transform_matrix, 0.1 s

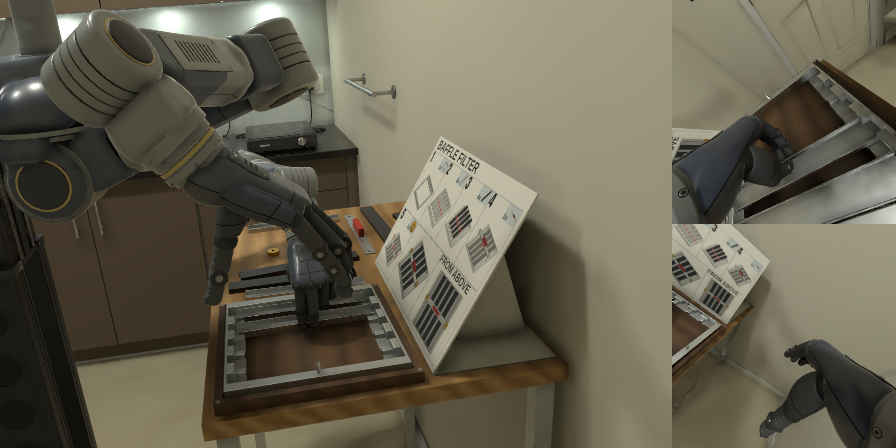R 329 -473 1136, 0 0 -100, 100 0 0, 96, tips 15 -12 123, 21 106 124, 4 106 125, -13 107 122, -28 104 102. L 382 -101 887, 0 0 -100, -4 100 0, 4, tips 14 -39 124, 23 -57 125, 6 -57 125, -10 -43 56, -22 -41 51. Base. Camera 317 -968 1370, 14 93 -34, 98 -17 -7
right matrix: 0.000 1.000 -0.002 0.329 1.000 0.000 0.000 -0.473 0.000 -0.002 -1.000 1.136; gripper: 0.096; thumb: 0.015 -0.012 0.123; index: 0.021 0.106 0.124; middle: 0.004 0.106 0.125; ring: -0.013 0.107 0.122; little: -0.028 0.104 0.102
left matrix: -0.999 -0.039 -0.002 0.382 -0.039 0.999 -0.005 -0.101 0.002 -0.005 -1.000 0.887; gripper: 0.004; thumb: 0.014 -0.039 0.124; index: 0.023 -0.057 0.125; middle: 0.006 -0.057 0.125; ring: -0.010 -0.043 0.056; little: -0.022 -0.041 0.051
base: 0.000 0.000 0.000

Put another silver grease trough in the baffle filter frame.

right matrix: 0.000 1.000 -0.003 0.329 1.000 0.000 -0.002 -0.473 -0.002 -0.003 -1.000 1.136
left matrix: -0.999 -0.039 -0.003 0.381 -0.039 0.999 -0.003 -0.100 0.004 -0.003 -1.000 0.893; gripper: 0.005; thumb: 0.014 -0.037 0.124; middle: 0.007 -0.058 0.125; ring: -0.010 -0.042 0.056
